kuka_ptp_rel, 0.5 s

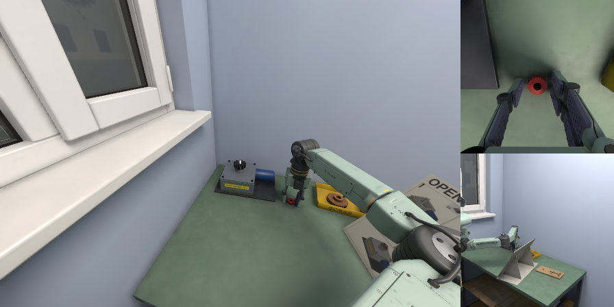R joints 53 97 -88 89 -83 92 32, 778 -78 21, 0 0 -100, 9 -100 0, 44. Torso joints 605. Base. Camera 242 27 538, 82 26 -51, 30 -95 0

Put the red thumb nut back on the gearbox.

GRIP(0.5)
